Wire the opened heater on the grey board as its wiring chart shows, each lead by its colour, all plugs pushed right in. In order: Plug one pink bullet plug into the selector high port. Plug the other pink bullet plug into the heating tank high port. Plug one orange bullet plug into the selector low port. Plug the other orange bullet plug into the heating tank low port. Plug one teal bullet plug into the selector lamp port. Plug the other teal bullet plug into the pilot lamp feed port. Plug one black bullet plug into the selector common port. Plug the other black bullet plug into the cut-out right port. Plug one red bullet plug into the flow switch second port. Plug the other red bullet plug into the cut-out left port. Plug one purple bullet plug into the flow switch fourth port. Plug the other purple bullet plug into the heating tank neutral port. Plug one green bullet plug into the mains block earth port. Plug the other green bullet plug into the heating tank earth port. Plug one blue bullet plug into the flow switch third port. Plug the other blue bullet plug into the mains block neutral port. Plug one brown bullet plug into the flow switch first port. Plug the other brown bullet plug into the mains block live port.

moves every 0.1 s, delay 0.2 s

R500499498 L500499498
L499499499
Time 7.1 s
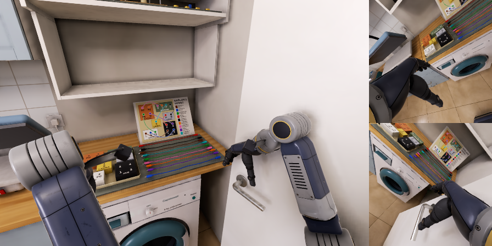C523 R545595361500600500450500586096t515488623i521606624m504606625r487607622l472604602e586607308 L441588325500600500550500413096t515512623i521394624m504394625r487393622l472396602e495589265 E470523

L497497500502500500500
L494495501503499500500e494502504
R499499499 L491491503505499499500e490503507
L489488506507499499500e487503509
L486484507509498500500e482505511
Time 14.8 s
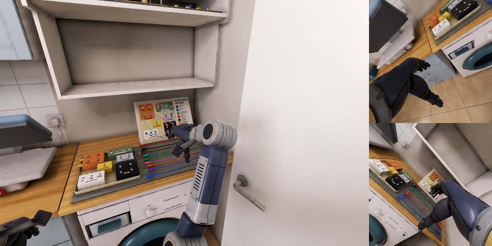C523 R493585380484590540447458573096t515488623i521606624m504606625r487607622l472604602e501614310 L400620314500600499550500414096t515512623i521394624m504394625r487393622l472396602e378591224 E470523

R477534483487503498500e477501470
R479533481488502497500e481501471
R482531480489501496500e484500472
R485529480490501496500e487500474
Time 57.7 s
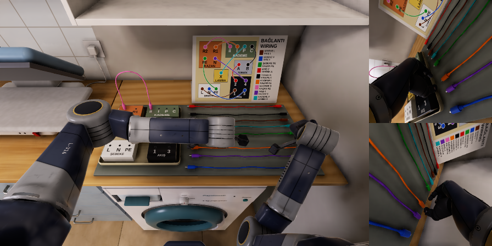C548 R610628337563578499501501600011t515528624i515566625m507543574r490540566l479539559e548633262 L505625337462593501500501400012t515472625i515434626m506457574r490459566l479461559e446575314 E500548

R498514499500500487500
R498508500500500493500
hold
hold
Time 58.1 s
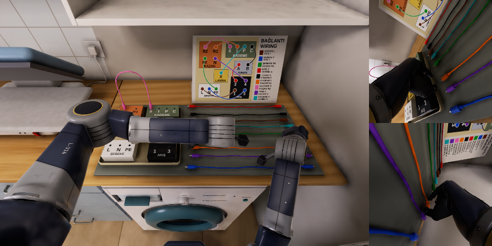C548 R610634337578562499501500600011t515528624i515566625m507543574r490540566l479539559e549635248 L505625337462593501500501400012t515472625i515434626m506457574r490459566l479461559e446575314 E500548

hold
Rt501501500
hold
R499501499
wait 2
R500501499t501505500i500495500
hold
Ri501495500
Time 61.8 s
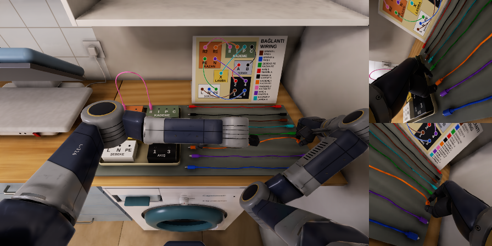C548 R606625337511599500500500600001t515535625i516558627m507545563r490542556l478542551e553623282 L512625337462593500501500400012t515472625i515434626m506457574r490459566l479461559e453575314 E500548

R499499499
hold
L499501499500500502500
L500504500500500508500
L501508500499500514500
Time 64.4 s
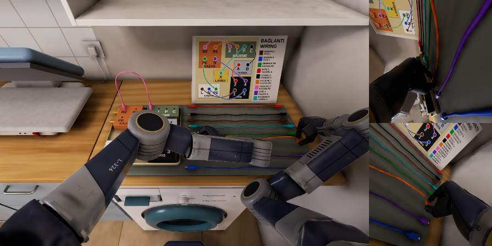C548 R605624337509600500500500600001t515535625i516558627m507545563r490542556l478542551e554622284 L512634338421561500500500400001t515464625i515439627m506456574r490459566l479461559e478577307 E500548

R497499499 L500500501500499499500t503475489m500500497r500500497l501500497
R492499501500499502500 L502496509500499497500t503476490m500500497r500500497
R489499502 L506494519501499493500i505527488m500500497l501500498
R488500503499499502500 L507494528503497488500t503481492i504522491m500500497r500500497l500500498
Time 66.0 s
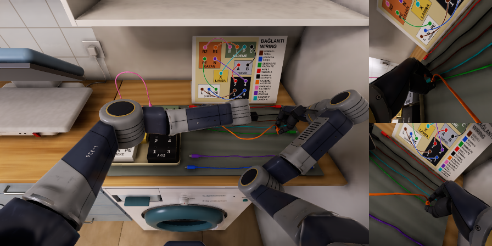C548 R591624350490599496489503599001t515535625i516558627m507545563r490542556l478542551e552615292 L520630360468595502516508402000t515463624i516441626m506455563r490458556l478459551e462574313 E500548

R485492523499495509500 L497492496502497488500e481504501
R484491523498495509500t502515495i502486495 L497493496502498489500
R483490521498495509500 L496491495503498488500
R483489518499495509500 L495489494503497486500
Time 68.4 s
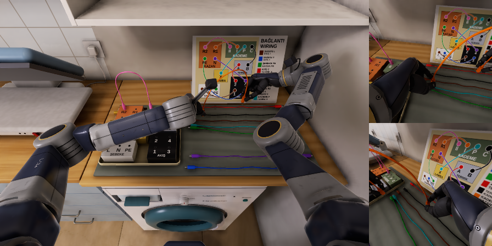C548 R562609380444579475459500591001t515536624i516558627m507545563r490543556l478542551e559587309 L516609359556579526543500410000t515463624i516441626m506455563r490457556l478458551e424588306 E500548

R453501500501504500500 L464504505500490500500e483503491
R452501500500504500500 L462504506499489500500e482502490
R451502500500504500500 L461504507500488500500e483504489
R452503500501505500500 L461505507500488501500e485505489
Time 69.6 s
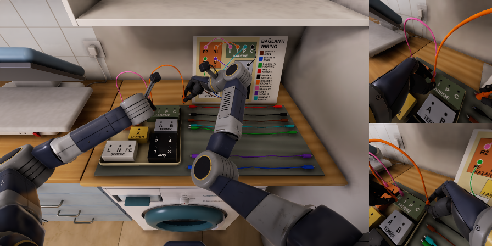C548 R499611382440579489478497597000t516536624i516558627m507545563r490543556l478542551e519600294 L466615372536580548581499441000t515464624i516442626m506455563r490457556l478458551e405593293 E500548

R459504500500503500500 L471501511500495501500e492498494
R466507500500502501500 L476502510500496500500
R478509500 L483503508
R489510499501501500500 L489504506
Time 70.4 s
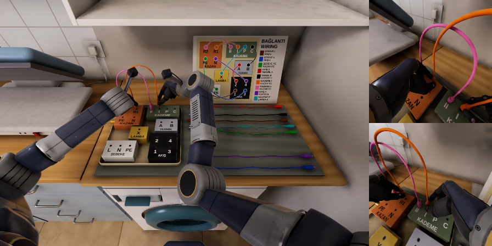C548 R474617383440579493483496599000t516536624i516558627m507545563r490543556l478542551e511601287 L447618381531580551586499449000t515464624i516442626m506455563r490457556l478458551e399593287 E500548

hold
Rt502516494 Lt501485495i503516494
R502499498 L502499499
R503499498 L503499499
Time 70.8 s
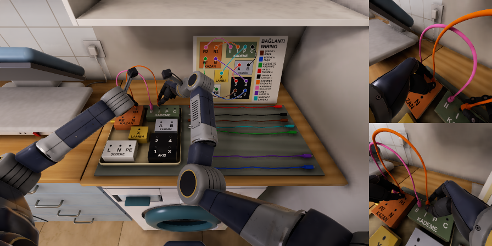C548 R474617383439579493483496599000t516536624i516558627m507545563r490543556l478542551e511601287 L447618381531580551586499449000t515464624i516442626m506455563r490457556l478458551e399593287 E500548

hold
hold
hold
L501499499
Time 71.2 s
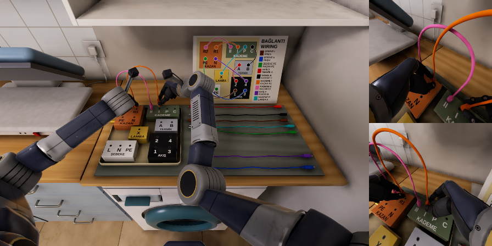C548 R475617383439579493483496599000t516536624i516558627m507545563r490543556l478542551e511602287 L447618381531580551586499450000t514464624i516442626m506455563r490457556l478458551e399593287 E500548

R501500499t502515495i503484494 Lt502487496i502514495
R500501497501500499500t501513496i502486495 L501500499500500499500t502488496i502513495
R500502497502499498500i502487496 L500502499i502512496
R500504497t501512496 L500503498t501489496i501511496
R501505498i502488496 L501503498t501490497
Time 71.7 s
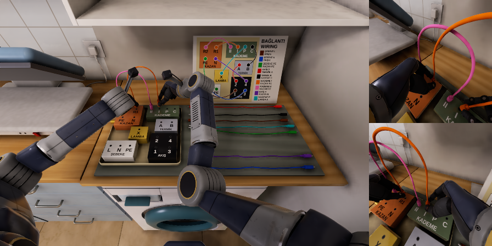C548 R474617382440580494483495598001t515536624i516558627m507545563r490543556l478542551e511602286 L447618381532580551586498450000t514464624i516442626m506455563r490457556l478458551e399593287 E500548

R501505499t502511497 L501504499
R501504499 L501504499t502490497i502510497
R501505499 L501504499t502489497i502511497
R501505499t501513496i502486496 L501505500t501487496i502512496
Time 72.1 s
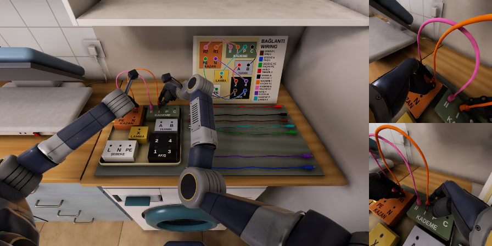C548 R474619382441580494482495598001t516536625i516558627m507545563r490543556l478542551e511603286 L447620381532579552586498450001t514464624i516442626m506455563r490457556l478458551e399594287 E500548

Rt501515495i502484495 Lt501486495i502514495
Rt501517494i503482494 Lt500485495i502516494
Rt501518494i503481493 Lt501483494i503517493
Rt501520493i503479492 Lt501482493i503519492
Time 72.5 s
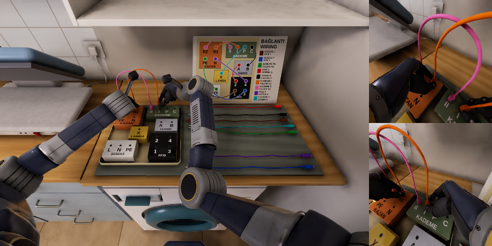C548 R474620383441580494483494598001t517536625i516558627m507545563r490543556l478542551e511603286 L447620381532579552586498449000t515464624i516442626m506455563r490457556l478458551e399595287 E500548

Rt501519493 Li503519493
hold
Li503518493
Rt502528487i506471486 L502501499t502473489i505528487
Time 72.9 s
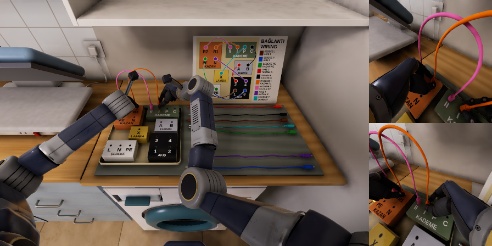C548 R474620383441580494483494598000t517536625i516558627m507545563r490543556l478542551e511603286 L447620381532579552586498450000t515464624i516442626m506455563r490457556l478458551e399595287 E500548

R500501498t502531485i506467484 L502500499500500499500t502470486i506531484
R500504498i507467483 L502503499t503470486
R501509497t502531485 L501507498500500500500e500500500
R501514496 L502511498
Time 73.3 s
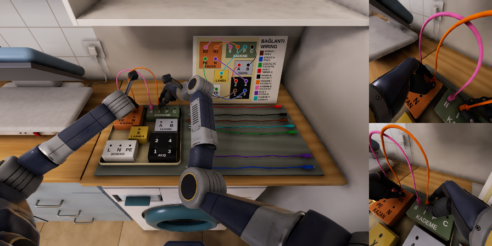C548 R474620383441580494483494598000t517537624i516558627m507545563r490543556l478542551e511603286 L447620381533579552586498450000t515463624i516442626m506455563r490457556l478458551e399595286 E500548

R501517497 L502514499
R500517497 L502514500
R499515498 L502512501
L502510500
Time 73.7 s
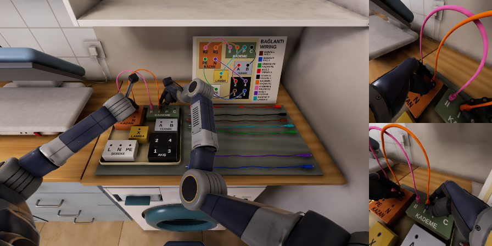C548 R475622383440580495483493598000t517538624i516559627m507545563r490543556l478542551e511605286 L447622381532578553586498450000t515462624i517442626m506455563r490457556l478458551e399596287 E500548

Rt501529486i507465482
R500509498 L502507500
R500503499 L502502500
R500501499 L502500501
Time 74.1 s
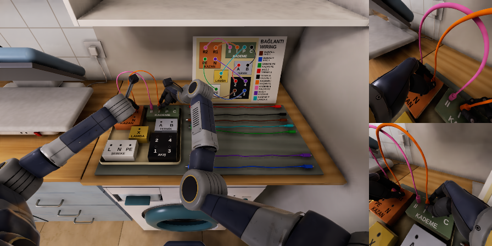C548 R474622384440580496483493598000t518538624i516558627m507545563r490543556l478542551e512605286 L447622382532578553586499450000t516463624i517442626m506455563r490457556l478458551e399596287 E500548

R500501498
L502501499
hold
L501499499500500500500
Lt505470486i506531484
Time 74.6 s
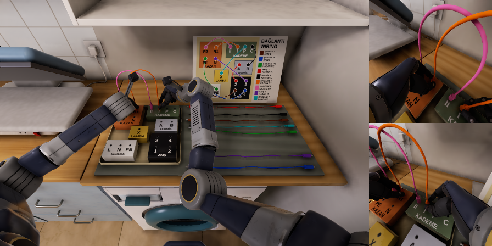C548 R475622383441580494483494598000t517537624i516558627m507545563r490543556l478542551e512604285 L447622381532579552586498450000t514463624i516442626m506455563r490457556l478458551e399596286 E500548

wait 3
Rt501517493i504480492 L501500499t502482494i503518493
R501501498500500500500t500502500i500498500 Lt500498500i500502500
Rt500499500i499501500 L502501499t500501500i500499500
Rt499498500i497502500 Lt500502500i500498500
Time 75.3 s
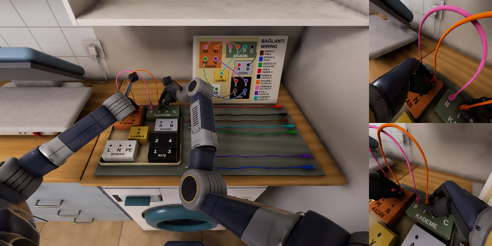C548 R475622382441580494483494598000t517537624i517558627m507545563r490543556l478542551e512604285 L447622380532579552586498450000t514463624i516442626m506455563r490457556l478458551e399596286 E500548

R500501499t500497500i499503499 Lt500504499i500497499
Rt500493500i499506499m500500502r500499502l500499501 L501501500t500507499i499494499m500500502r500501502l500501501
Rt499491500i499508498m500499505l500498504 Lt501507500i499494499m500502504r500502504l500501503
Rt498495500i499504499m500497506r500498506l501497504 Li500496500m500503506r500504505l500501503
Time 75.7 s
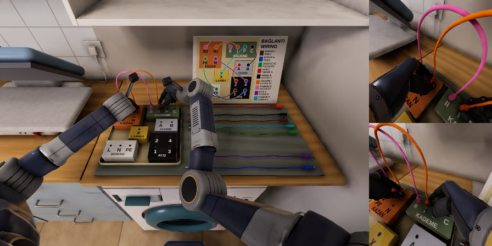C548 R475622382441580494483494598004t517535624i516561627m507545563r490543556l478542551e512605285 L447622380532579552586498450004t514466624i516439626m506455563r490457556l478458551e399596286 E500548

Rm499500505r500499504l501498505 Lt501502501i500499500m500500505r500502506l501501505
Ri500498500m499501504l500500503 Lm500500504r500500504
Rm500501504r500500502l500500503 Lm500500503r500500503l500500503
R501499500m500500502r500500502l500500503 L501498499i500501500m500501503r500500502l500500502
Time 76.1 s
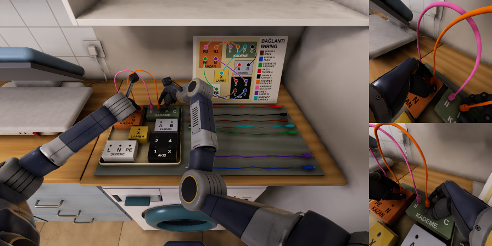C548 R474622382441580494483494598013t516528624i515567626m507543568r490541560l478540554e511605285 L447622380533579552586498450012t515472624i515434625m507457568r490460560l478460554e399596286 E500548

R502498500m500500502 L501497499m500500502r500500502l500500502
R502498499m500500502r500500502 Lm500500502r500500502
R505496499r500500502 L500496495
R512492500m500500502 L498492489m500499502
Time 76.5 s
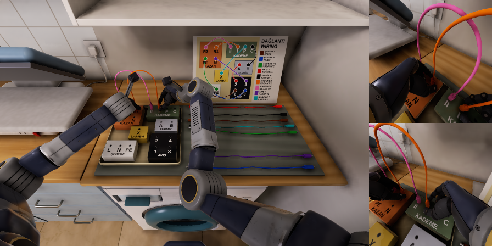C548 R475622382441580494483494598012t516528624i515566626m506544572r490541563l478539559e512604285 L447622380532579552586498450011t515472625i515434625m507458572r490460564l478460558e399596286 E500548

R523487500 L498491486l500501501
R536486500r500499501 L501493487
R546488500 L505496488499502502500
R550492498500500498500 L513497487497507506500e497492503
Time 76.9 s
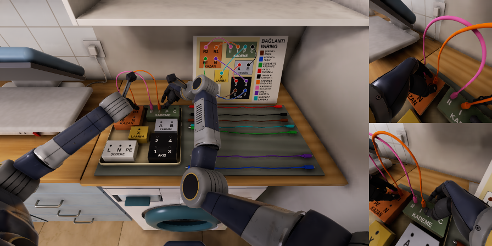C548 R478620382441580494483494598012t516528625i515566626m506544574r490541565l478539559e513604286 L446620378532579552586498450012t515472625i515435625m507457574r490460566l478460559e398596284 E500548

R550494497500501495500 L520498487496511509500l501500500e499488508
R550495495500501492500 L525499489496512510500e504489513
R550496494500501489500 L528500492496513510500e509489517
R549498493500501488500 L532501495495513511500e512488520
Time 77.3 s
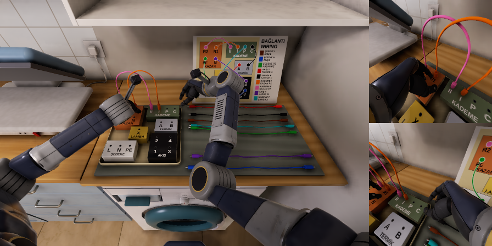C548 R498615382443582495483494598012t515528625i515566626m506544574r490540566l478539559e519605290 L450618372531582548583501444012t515472625i515435625m507456574r490460566l478461560e397593285 E500548

R549499493501502488500 L533501497495513511500e517487523
R549500492501502487500 L535501498496513511500e519487523
R549500491500502486500 L535501499496513511500e522487523
R548500491500502486500 L536500499495513511500e523486522
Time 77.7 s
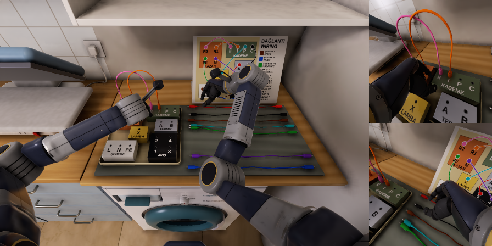C548 R523614380459591497485496599012t515528625i515566626m506544574r490540566l478539559e525606293 L464619369524591534567510426012t515472625i515435625m507456574r490460566l479461560e402588293 E500548

R548501490500502486500 L537500500495513510500e526487521
R547501490501502486500 L537500499496513510500e529487520
R547501490501502485500 L537500498496514511500e530488518
R547502489501502484500 L537500498496514511500e531489516
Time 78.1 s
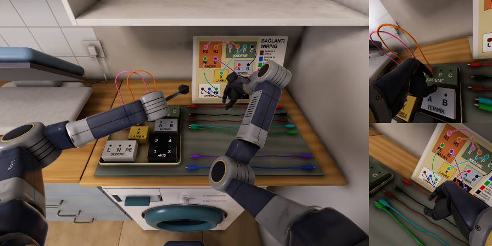C548 R546615376479598499488499599012t515528625i515566626m506544574r490540566l478539559e532608295 L480620368515596524548514414012t515472625i515435625m507456574r490460566l479461560e412582303 E500548

R547502489501502484500 L537500497496513510500e534488515
R547503489500502485500 L537500496496513510500
R547503490500503484500 L536501495496513511500
R547504490501503484500 L535501493495513511500
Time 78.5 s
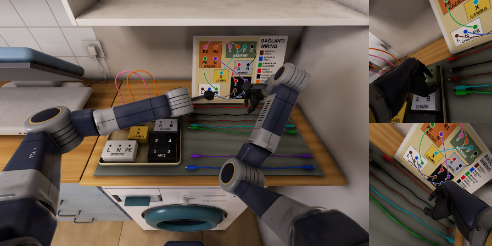C548 R568616372503600501491500600012t515528625i515566626m506544574r490540566l478539559e539611294 L496620368502599516527514405012t515472625i515435625m507456574r490460566l479461560e426576310 E500548

R546506489501502483500e511509493 L534502491495513510500
R546507490501502483500 L533502490496513510500
R542508491501503483500 L530504488496513510500e531492502
R538510492501503483500 L527506486496513510500
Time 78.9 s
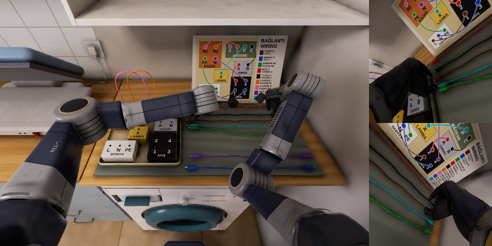C548 R587618368524597501495501600012t515528625i515566626m506544574r490540566l478539559e545615292 L509621365489599509507510401012t515472625i515435625m507456574r490460566l479461560e442573314 E500548

R530511494501502486500 L522507487497512509500
R518512497501501491500 L515508489497509507500
R509509498 L508508492498506505500
R502504499500500498500 L503504496
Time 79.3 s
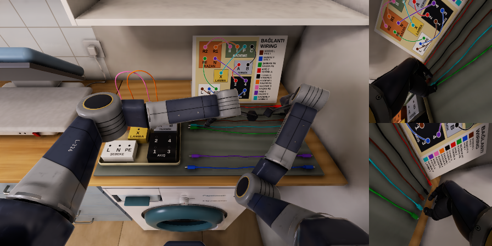C548 R608623364549587500499501600012t515528625i515566626m506544574r490540566l478539559e549620286 L523624360474596507484503401012t515472625i515435625m507456574r490460566l479461560e454570314 E500548

hold
R498499499
hold
hold
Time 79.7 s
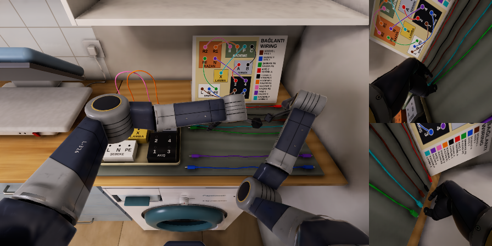C548 R611625364553585500500500600012t515528625i515566626m506544574r490540566l478539559e550621284 L525626358469595507479500402012t515472625i515435625m507456574r490460566l479461560e457571314 E500548

hold
R498499499 L497499499
R497499499
hold
hold
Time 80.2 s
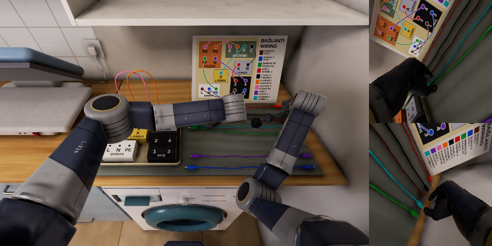C548 R610625364553585500500500600012t515528625i515566626m506544574r490540566l478539559e550621284 L525626358470595507479500402012t515472625i515435625m507456574r490460566l479461560e457571314 E500548

hold
R498505499500501494500t500502500i500498500 L498504499499500497500
R497511498500501488500t500507498i501493498m500500499r500500499 L497509499498500494500
R497514498501500484500t500503500i500497500m499500500r499500500 L496512499498500492500
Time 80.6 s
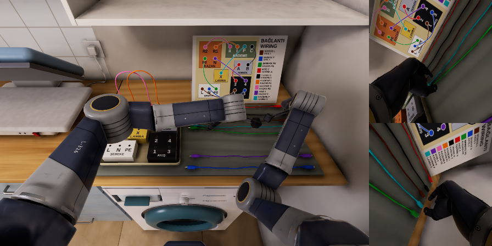C548 R610625364553585500500500600012t515528625i515566626m506544574r490540566l478539559e550621284 L525626358470595507479500402012t515472625i515435625m507456574r490460566l479461560e457571314 E500548

R497515499501500482500t500505499i501494499m500500499 L497513498499500491500
R497516499500500484500t499499501i499501501m500500501r500500501 L498511498499500492500
R498514499500500487500t500504499i500496499m501500500r500500499 L498509498498500493500e489506499
R499508499t499498501i499503501m500500501r501500500 L497505493499500495500
